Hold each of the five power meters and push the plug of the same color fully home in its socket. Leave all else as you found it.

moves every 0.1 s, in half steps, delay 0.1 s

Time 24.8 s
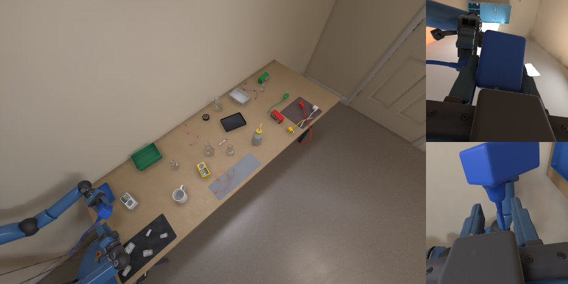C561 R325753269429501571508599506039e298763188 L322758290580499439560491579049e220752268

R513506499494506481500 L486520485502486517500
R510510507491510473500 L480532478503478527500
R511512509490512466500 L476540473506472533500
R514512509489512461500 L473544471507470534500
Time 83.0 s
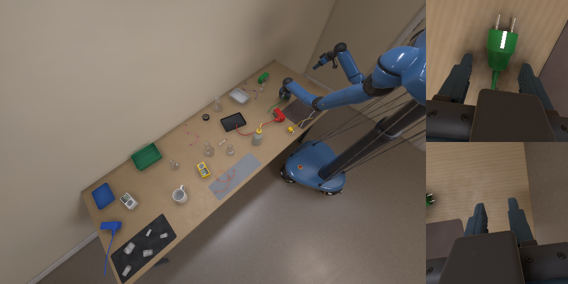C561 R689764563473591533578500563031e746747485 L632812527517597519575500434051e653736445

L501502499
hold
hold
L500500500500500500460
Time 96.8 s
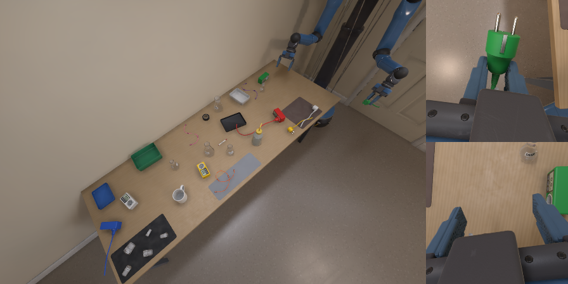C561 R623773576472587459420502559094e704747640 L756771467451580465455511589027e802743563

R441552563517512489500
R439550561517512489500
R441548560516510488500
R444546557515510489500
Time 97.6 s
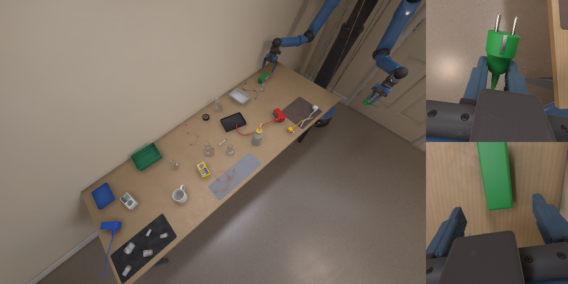C561 R601791599482596480428501569094e686742637 L756771467451580465455511589027e802743563

R497502506503502500500
hold
hold
R495510491500500500481
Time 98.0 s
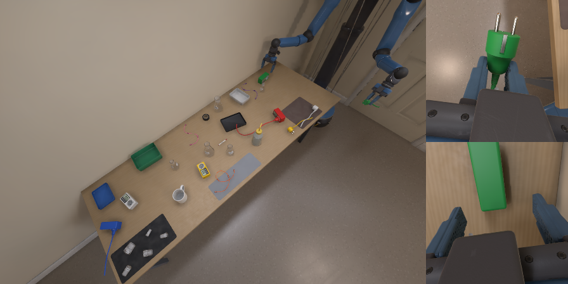C561 R600792599482597482428500570094e686742637 L756771467451580465455511589027e802743563

R489522483500502500500
R487532477500504500500
R484538471
R480540469499502501500
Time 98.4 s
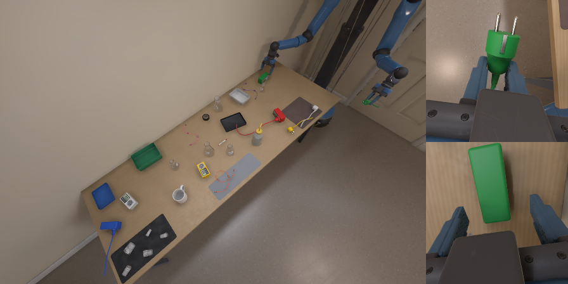C561 R597799594482597482430500571075e682741634 L756771467451580465455511589027e802743563

R479540471
R478538476500502500500
R481532479
R486522485
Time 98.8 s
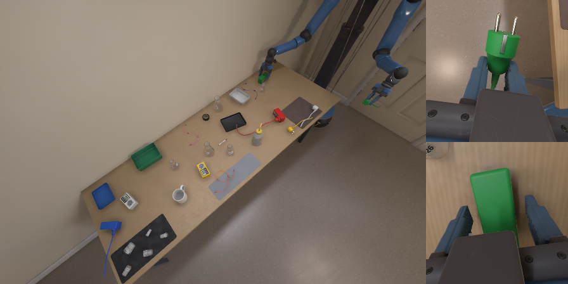C561 R592807589482597482431500572075e676737630 L756771467451580465455511589027e802743563

R492514491
R494506497
hold
hold
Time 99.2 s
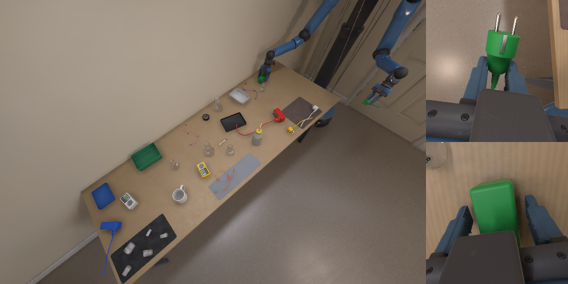C561 R591809587482597482431500572075e674735629 L756771467451580465455511589027e802743563

R501500501
R501500501500500500460
R500500500500500500460
R500500500500500500460
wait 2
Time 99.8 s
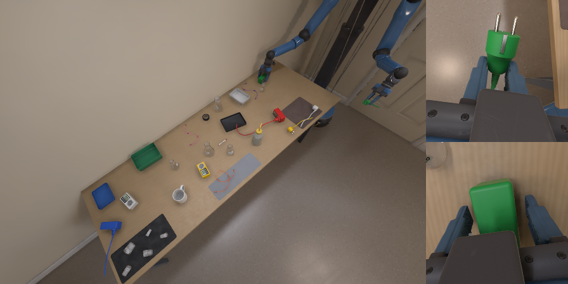C561 R591809587482597482431500572066e674735629 L756771467451580465455511589027e802743563

R501498501500500500460
R500498500500500500490
R500498500500500500490
R500498500500500500490
hold
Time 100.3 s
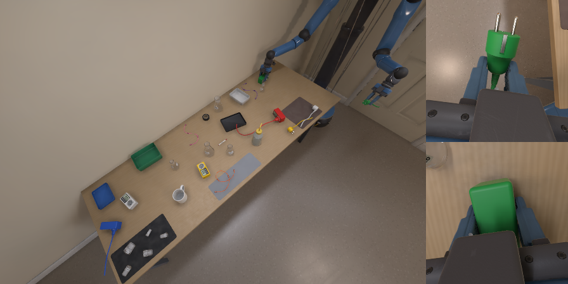C561 R591809587482597482431500572049e674735629 L756771467451580465455511589027e802743563

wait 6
R500496500
R500486500
R500468500
R501442501
R501418501
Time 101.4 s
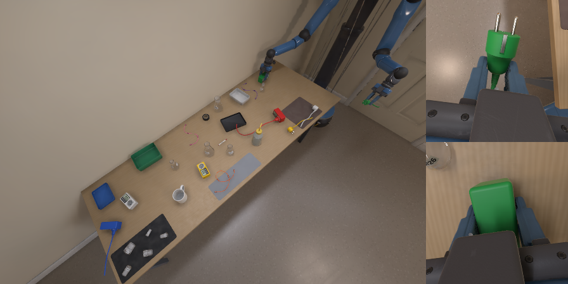C561 R591802587482597482431500572049e675736630 L756771467451580465455511589027e802743563

R501414501
R503424500500500500500
R500434500
R500446500
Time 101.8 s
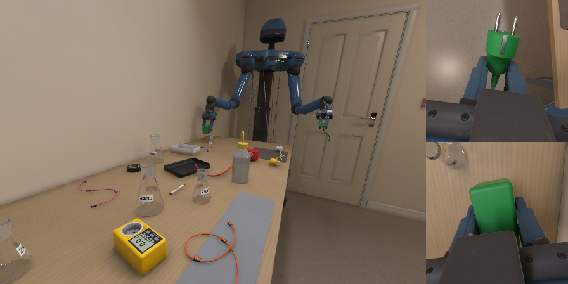C513 R492552589491597476406500535049e550503664 L692537551471580448422511561027e693510657

R500468500
R500488500
hold
hold
R511496496 L488500502502492493500
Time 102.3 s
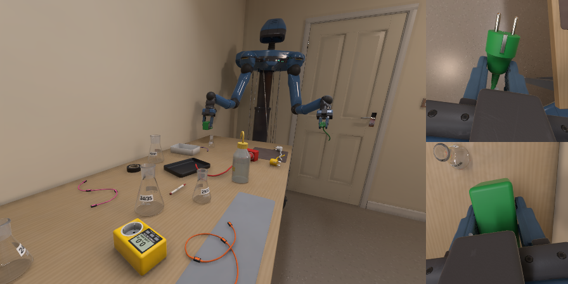C513 R492548589491597476406500535049e549503663 L692537551471580448422511561027e693510657

R524494490 L476502503505482484500
R535494485498498501500 L464504505506474473500
R545492482 L454504506504468465500
R549492481498498501500 L447502504499468463500
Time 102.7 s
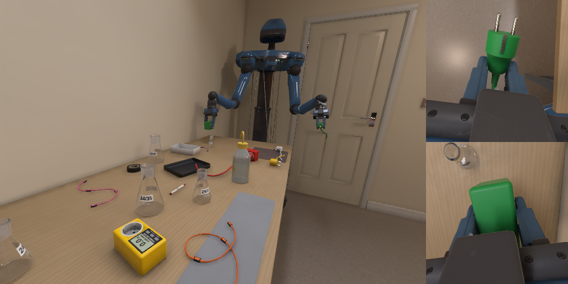C513 R498547587491596475406500535049e553504663 L686538552492585448416522549027e686511659

R548490479 L447500504494470460500
R548490479497500499500 L447498504490474459500
R549492481496500499500 L444496503483480457500
R549492481496498499500 L442494501478486457500
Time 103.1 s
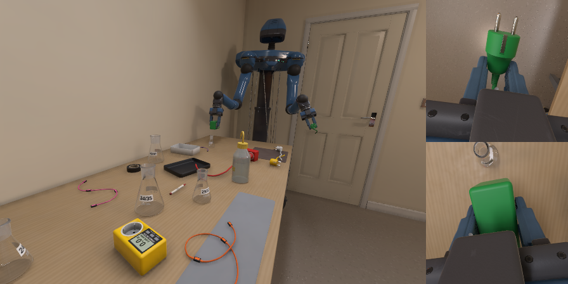C513 R508546582491596473406501534049e557505663 L674538552528578445418550528027e677511660

R550490478 L440494502474492458500
R548490479498498501500 L440492502471498461500
R549490481498498501500 L437492501469506461500
R549490481 L435490499467512462500
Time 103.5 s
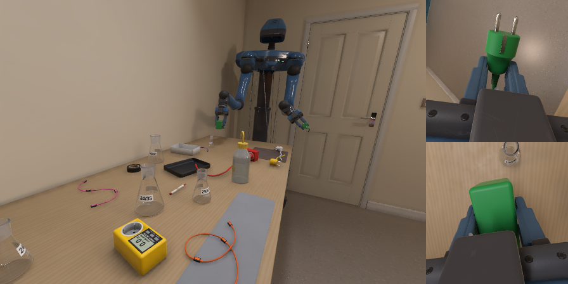C513 R519544577491595471406501533049e561506663 L660537553552553433437577511027e670510661

R549490481497498499500 L435490499468518464500
R549492481 L435490499469524468500
R549492481498498501500 L433492500470528472500
R550490478 L433492500473532473500
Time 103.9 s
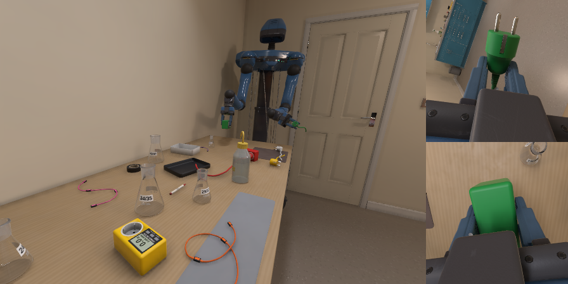C513 R529543572491595470405502532049e565506661 L645535553550520416460592498027e666509663

R550490478497498499500 L431492500475536474500
R548490479496498499500 L431494500478538475500
R549490481 L431496500480540477500
R549490481 L432496502485544478500
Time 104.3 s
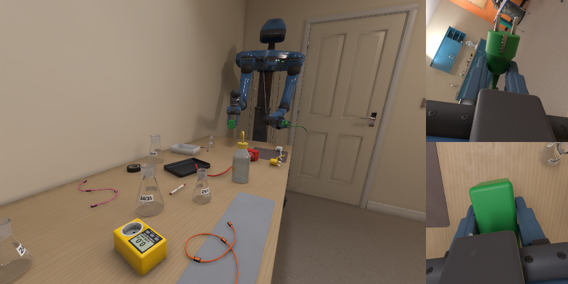C513 R540541567492594468405502531049e568506660 L630534553527496404476596489027e666510665

R549490481497498499500 L430498505489546478500
R549490481496498499500 L432498504491546478500
R548490479 L432498504493544477500
R548490479498498501500 L431500507495544478500
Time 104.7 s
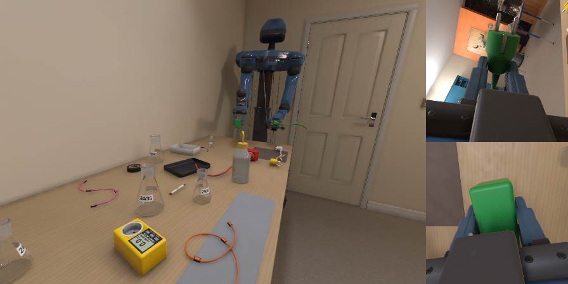C513 R551539563492594466405503530049e571505658 L614534554491486401489598487027e668511667

R548490479498498501500 L429502507500544479500
R545492482 L424502513500536481500
R540492486497500499500 L426502517500524487500
R528494489 L440500514500512494500
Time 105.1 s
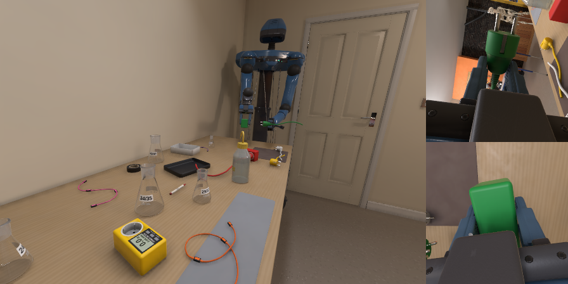C513 R561538558492593465404503529049e575504655 L597535556462489408500599488027e668511666

R517494493 L461498510
R508496498 L483498505
hold
hold
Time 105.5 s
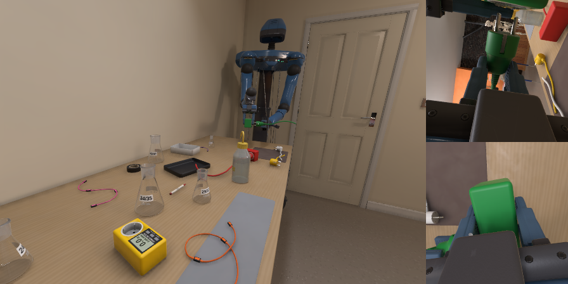C513 R564537557492593464404503529049e575504654 L590535558458490410501599488027e665510665

hold
hold
L500498500
hold
L500496500
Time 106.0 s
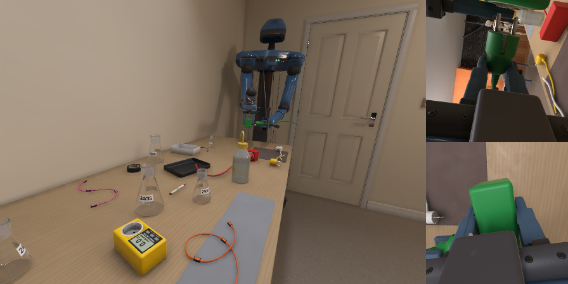C513 R564537557492593464404503529049e575504654 L590535558458489410501599488027e665510665

hold
hold
hold
L495500504501504502500
L489500505501508502500
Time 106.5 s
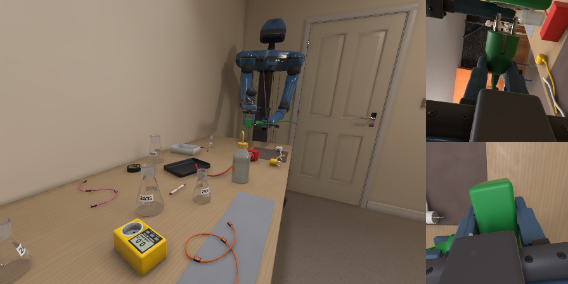C513 R564537557492593464404503529049e575504654 L590535558458489410501599488027e665510665

L483500505
L479500506
L479500506
L483500507
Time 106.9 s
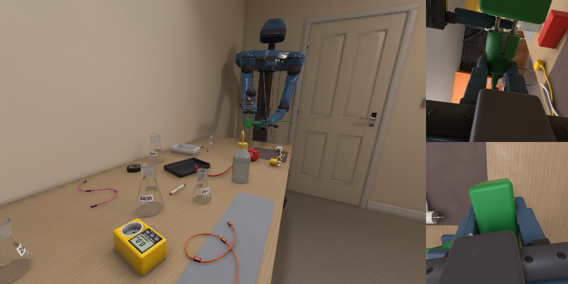C513 R564537557492593464404503529049e575504654 L586535559456489411500599488027e663509664

L483498507
L483500507
L481500508501498502500
L480500508
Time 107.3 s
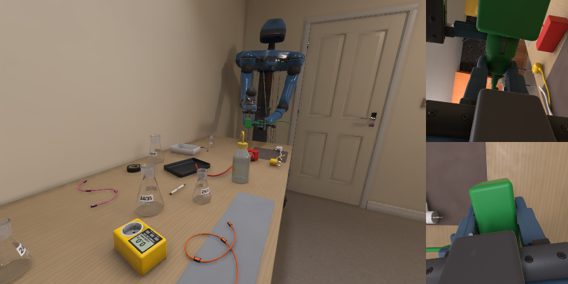C513 R564537557492593464404503529049e575504654 L583535561456489411500599488027e661508663

L483500507
hold
R508496498497502499500
hold
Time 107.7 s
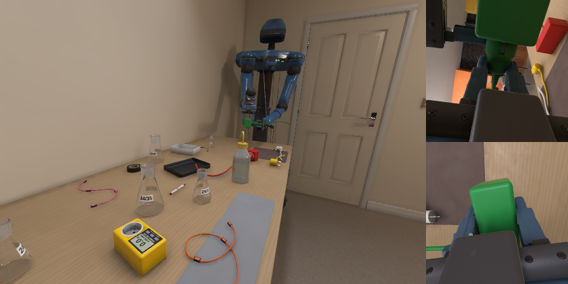C513 R563537557492593465404502528049e575504654 L581536561457489410499599488027e660508662

hold
L487500506503502501500
L481500508
L474500510501500502500
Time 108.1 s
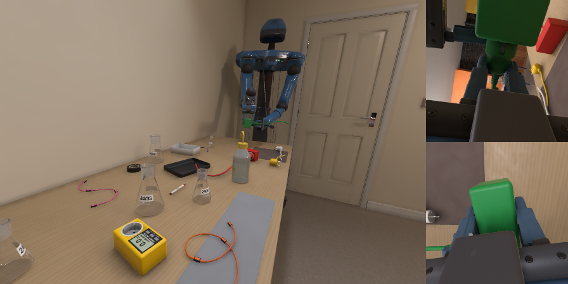C513 R563537557491593465404502528049e575504654 L580536561458489410498599489027e659507662

L467502514501498504500
L461502516503498503500
L457500517503500503500
L457498517
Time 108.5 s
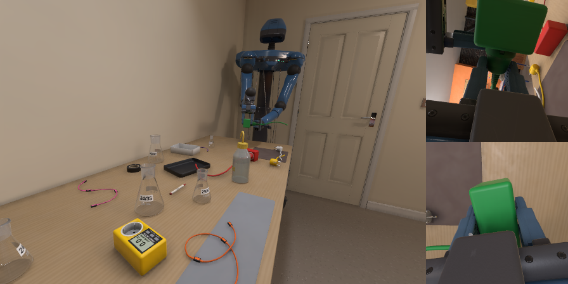C513 R562537558490593466404500527049e575504654 L577537563462489408496599489027e653504660

L463498516500506500500
R525496494
L473492508
L486490502498512494500
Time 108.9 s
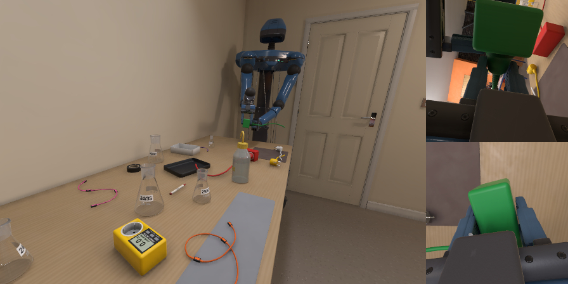C513 R561537557490593465404499526051e575504655 L575537564465488407494599490027e651504660

L501488497497516490500
L513488494497516490500
L518490490498512492500
L518492490498506494500
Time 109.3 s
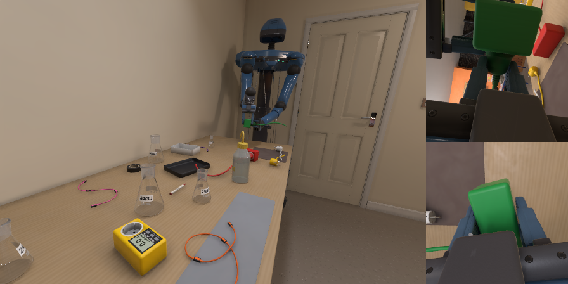C513 R564537557492593464404503529051e575504654 L578536562457490410499599489027e658507662

L517494493499502498500
L511496495498500501500
hold
hold
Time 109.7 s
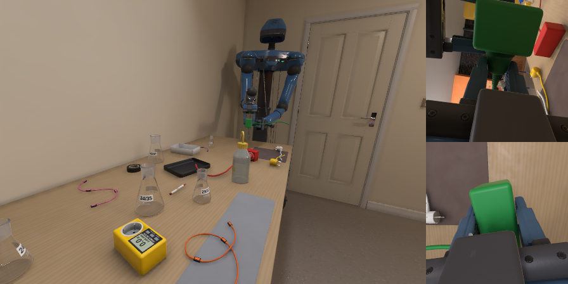C513 R565537556492593464405504529049e576504654 L580536561453490412501599488027e660508662

hold
hold
L501496502501496502512
L495498504
L494498502499498503500
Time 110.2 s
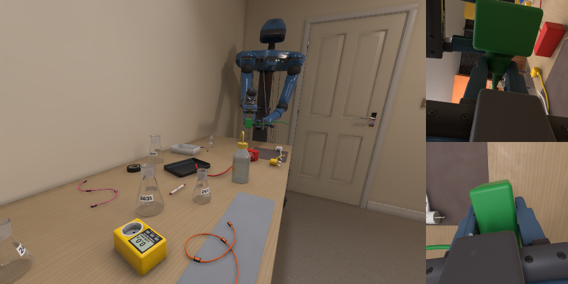C513 R565537556492593464404503529049e575504654 L579536562454491411501599489027e660508662

hold
hold
L503500503
L506500513
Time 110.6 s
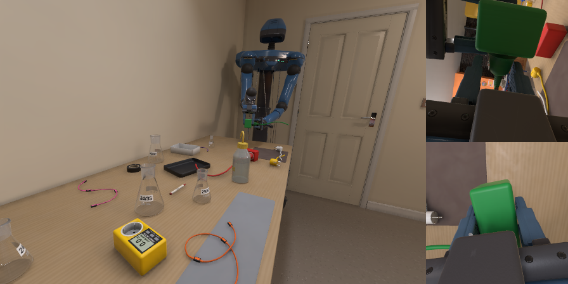C513 R564537557492593464404503529049e575504654 L579535562455489411500599488039e659507662

L511502524
L517502535
L522504545
L524504549
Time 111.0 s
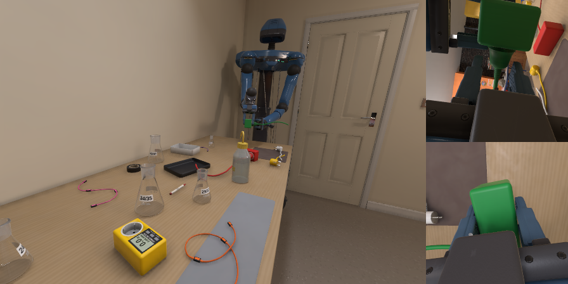C513 R564537557492593464404503529049e575504654 L582536567455490411500599489039e665511669

R499498503 L527504546501498502500
R484502509 L534500527507494508500
R465506517 L544496505515488514500
R447510525502502499500 L561494494523480520500
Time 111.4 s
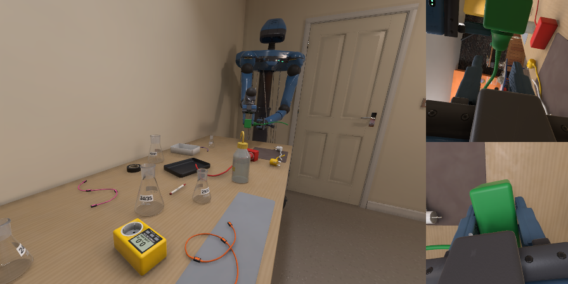C513 R562538558492593464404503529049e574505656 L589537575458492409496600493039e672513675

R434514531504502499500 L575494493529476527500
R429516534504502499500 L582494495532474530500
R430514536503502501500 L583494497532472530500
R432514536503502501500 L583494497532472528500
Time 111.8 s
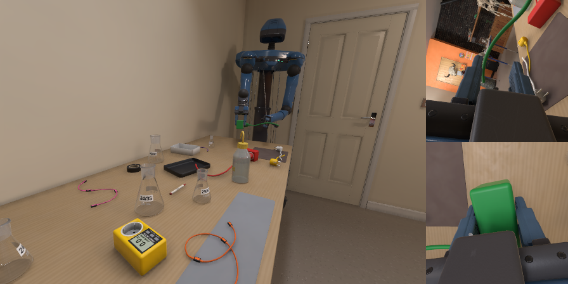C513 R547541565492594466405503530049e570507660 L605536573476507403476596513039e680515681

R431514534503502501500 L583496497532474528500
R428516533504502501500 L583496497532474530500
R428516533504504501500 L581496498532472530500
R429514534 L579496499532472530500
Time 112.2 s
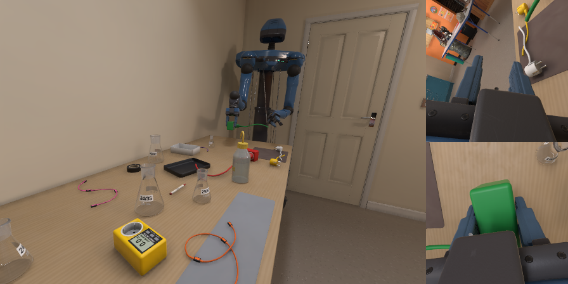C513 R532545572491595469405501532049e565507663 L624535572491527404452583528039e685515686

R429516534502502499500 L579496499532472528500
R429516534504502499500 L580496500532474528500
R431514534504502501500 L580496502532474530500
R431514534503502501500 L580496500532472530500
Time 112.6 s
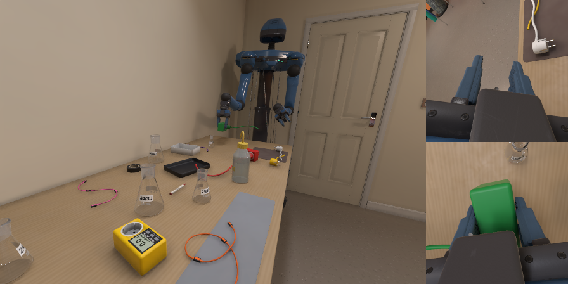C513 R516549580491595471406501533049e560507665 L641534572501550413430562535039e687515687

R429514534503502501500 L578494501534472527500
R429514534503502501500 L576494502534474527500
R430514532503504501500 L576494504532474528500
R434524531 L576494504532472528500
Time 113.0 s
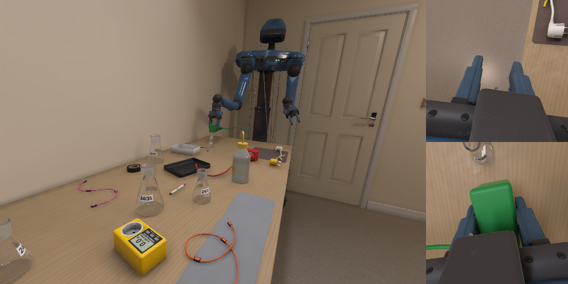C513 R500553587490596473406500535049e554506666 L658533572504571429412536531039e685515684

R442534528502502499500 L574494502532472528500
R464546518 L570494502529476527500
R483554507503500501500 L562494504528478523500
R497552503 L553494502525480520500
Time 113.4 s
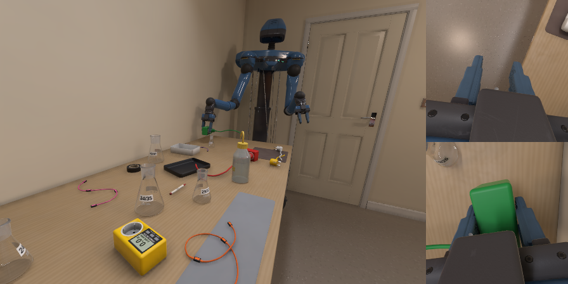C513 R490562592490596474407500536049e550504666 L674532573499585448402511519039e685514674

R503542501 L542494502517484516500
R503532501 L524496503509492508500
R501526502
R501520502 L501500502502500499500
